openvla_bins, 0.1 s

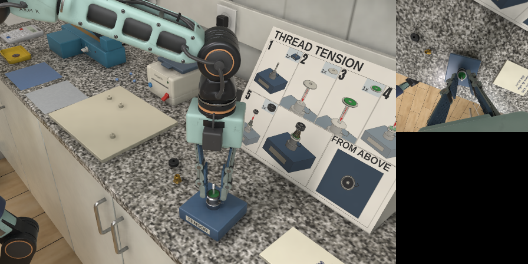R 31 107 782, 0 82 58, 98 11 -14, 26. Base. Camera 621, 0 -82 -58

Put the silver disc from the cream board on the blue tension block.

128 129 128 128 128 128 76 128 128 128
